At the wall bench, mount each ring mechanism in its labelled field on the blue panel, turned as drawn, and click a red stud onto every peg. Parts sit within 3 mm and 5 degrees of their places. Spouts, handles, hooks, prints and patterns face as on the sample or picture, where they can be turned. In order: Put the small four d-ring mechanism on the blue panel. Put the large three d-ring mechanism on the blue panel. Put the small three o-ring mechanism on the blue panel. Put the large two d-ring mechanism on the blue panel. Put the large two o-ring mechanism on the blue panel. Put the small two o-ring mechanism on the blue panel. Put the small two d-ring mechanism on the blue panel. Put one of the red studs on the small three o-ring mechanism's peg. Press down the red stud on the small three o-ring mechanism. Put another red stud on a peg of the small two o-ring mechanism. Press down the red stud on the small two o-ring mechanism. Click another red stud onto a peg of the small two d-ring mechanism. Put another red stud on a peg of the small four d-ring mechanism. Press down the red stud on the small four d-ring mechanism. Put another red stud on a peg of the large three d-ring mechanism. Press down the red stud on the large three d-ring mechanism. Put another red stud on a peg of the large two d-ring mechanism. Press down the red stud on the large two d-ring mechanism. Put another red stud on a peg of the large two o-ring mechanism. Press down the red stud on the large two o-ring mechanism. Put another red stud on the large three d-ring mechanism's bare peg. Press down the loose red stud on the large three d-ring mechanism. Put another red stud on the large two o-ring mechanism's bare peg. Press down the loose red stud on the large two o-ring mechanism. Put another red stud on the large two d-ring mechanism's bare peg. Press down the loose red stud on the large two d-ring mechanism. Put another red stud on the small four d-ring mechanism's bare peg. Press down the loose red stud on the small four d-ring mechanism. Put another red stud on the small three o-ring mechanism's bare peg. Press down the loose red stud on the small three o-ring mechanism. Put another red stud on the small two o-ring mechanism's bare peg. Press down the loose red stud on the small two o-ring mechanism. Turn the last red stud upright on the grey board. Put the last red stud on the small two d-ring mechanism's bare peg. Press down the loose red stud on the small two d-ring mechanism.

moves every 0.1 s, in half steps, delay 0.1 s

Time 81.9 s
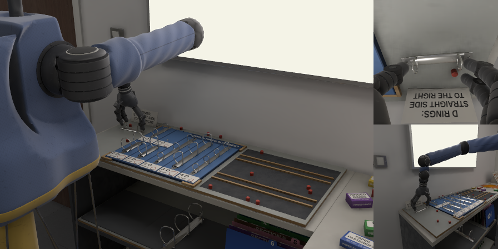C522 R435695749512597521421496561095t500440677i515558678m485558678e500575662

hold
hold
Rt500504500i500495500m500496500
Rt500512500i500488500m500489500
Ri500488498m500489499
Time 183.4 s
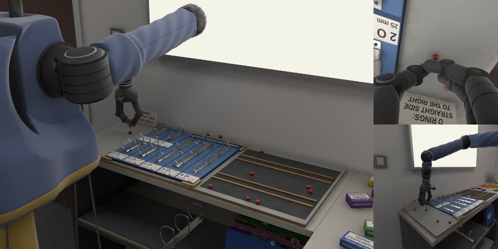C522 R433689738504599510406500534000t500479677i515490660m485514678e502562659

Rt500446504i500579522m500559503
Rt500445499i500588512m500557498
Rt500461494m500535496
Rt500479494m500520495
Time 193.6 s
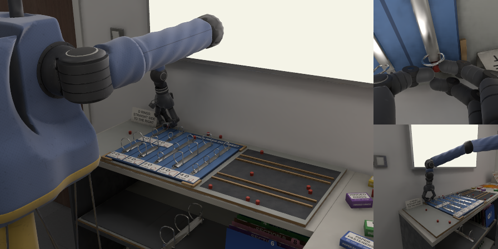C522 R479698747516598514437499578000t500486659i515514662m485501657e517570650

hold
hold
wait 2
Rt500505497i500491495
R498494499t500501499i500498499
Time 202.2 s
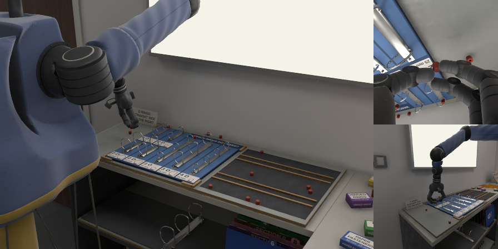C522 R442685718524596512457499590000t500487658i515514662m485503657e498546658

R594466527
R592466526500502497500e540480466
R592466526500504497500e538482466
R593468528e538486466
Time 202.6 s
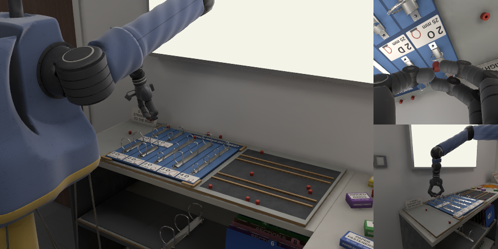C522 R463678724525596512458499591000t500487659i515514662m485502657e509541649

R593472528500502500500e536492468
R594476527e534496471
R585498522501502498500e528512481
R571522521i500486492e522526492
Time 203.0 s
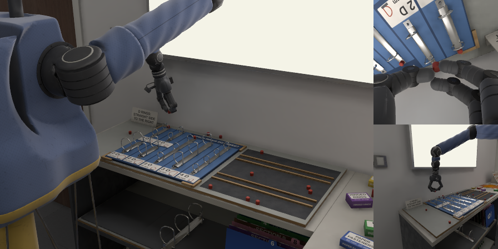C522 R484673730525596511460500592000t500487659i515514662m485502657e517538642

R549550516e513546506
R531570509500502500500e508554512
R513574503e503556515
R502564501e500552516
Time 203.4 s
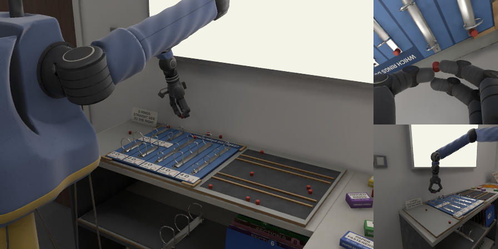C522 R497683734525596511461500592000t500487659i515514662m485502657e520546642

R497548497
R495530496e506540505
R496512499e506530502
Re504518501
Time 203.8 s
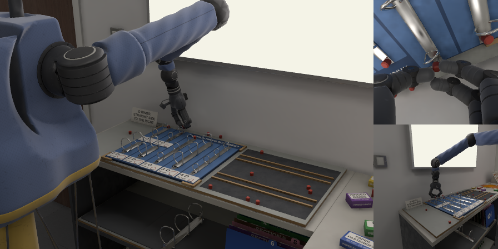C522 R497694734525596511461500592000t500487659i515514662m485502657e521554644

R498498499
hold
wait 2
R497496500
R494496501
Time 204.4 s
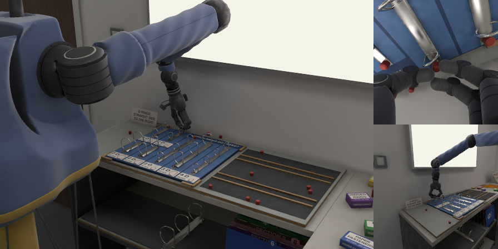C522 R497695734525596511461499592000t500487659i515514662m485502657e521556644

hold
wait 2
R498498499
R500500500
R500502500t500507497i500485491
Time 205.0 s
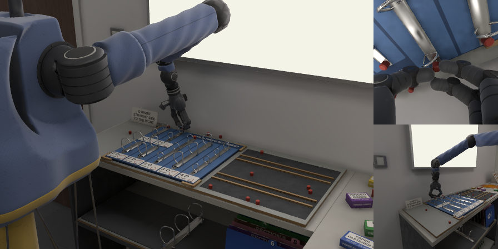C522 R497695734525596511461499592000t500487659i515514662m485502657e521556644

R498504499
R497506497
R498508499
R498510499
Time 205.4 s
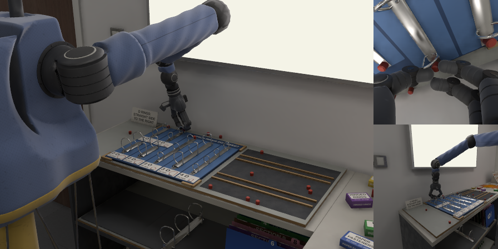C522 R497696734525596511461499592000t500485661i515513661m485502657e521557644

Rt500509494i500487493
hold
hold
Rt500505498i500493497
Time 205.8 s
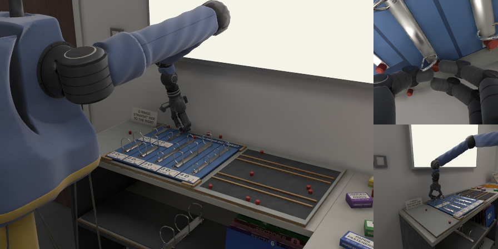C522 R497697734525596511461499592000t500486660i515513661m485502657e521558644

R497496497t500500501i500499500
R497488497t500498500i500501500m500502500
R500482497t500496500i500503499m500503500
R507482495499500502500t500495499i500504499m500505500
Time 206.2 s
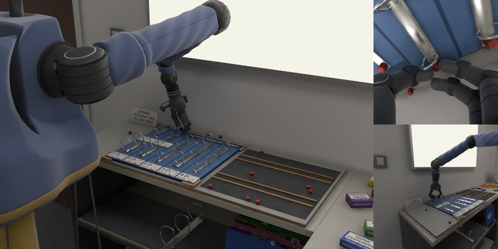C522 R497696734525596511461499592001t500485661i515514661m485503657e521557644

R513486490t500495499i500507499m500512502
R518492487499500504500t500497499i500504500m500512503
R517500488499500504500t500499499i500501500
R513506493m500505501
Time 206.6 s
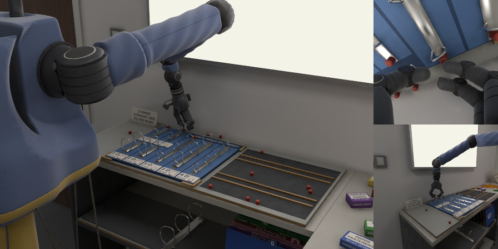C522 R501694732523597511461499592015t500480660i515520660m485515659e525556641

R501508498499500502500m500502501
R497508500i500499500e495508506
R497512500
R497514500
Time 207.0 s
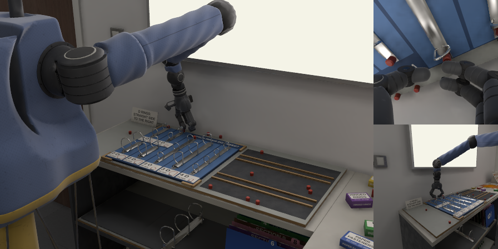C522 R502696732522597510462499592015t500480659i515517658m485518660e526557640

R500516500
R500520497i500502504
R501522496
R501524496i500504507
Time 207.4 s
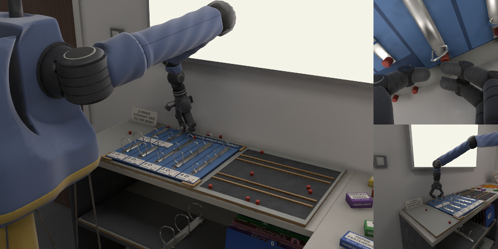C522 R502697732521597511462498592014t500480659i515516656m485518660e526558640

R501524496i500505508
Ri500506509
R501524493i500507510
Ri500508511
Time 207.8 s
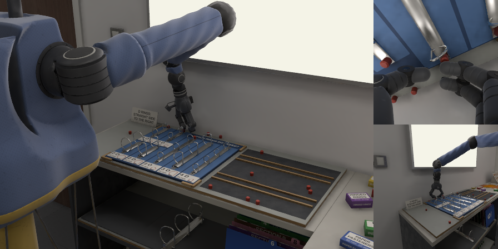C522 R502697733520597511462497592014t500480659i515515655m485518660e526558640

Ri500509512
R501522493t500497500i500514513m500504500
R499510492i500516513
R502496491i500517513
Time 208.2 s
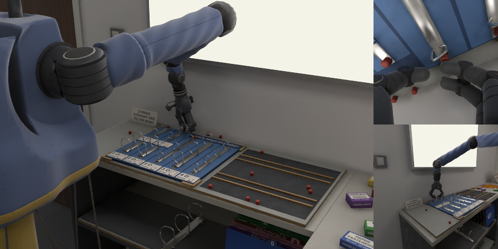C522 R502697732520597511462497592016t500478659i515515657m485519660e527558639

R516488490498496493500i500517511
R532486489499490494500i500517509
R543490485501480493500i500510504e528500471
R548490482503472493500i500494494e541510459
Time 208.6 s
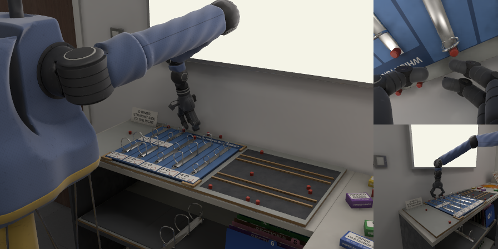C522 R507694730521597511456499590027t500477659i515532669m485521660e529556637

R551494482502468494500i500489492e542508454
R549496483502468494500e539506455
R550498486504468495500i500496497e543514450
R551502485504468495500e549530442
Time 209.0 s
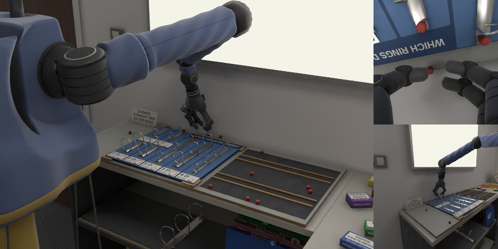C522 R519694727522596519436500577023t500477659i515523661m485521660e537556627

R552502483504468495500e546522440
R552502483505468497500e539506442
R551502485505468497500e534506448
R548500485504468498500e537522445
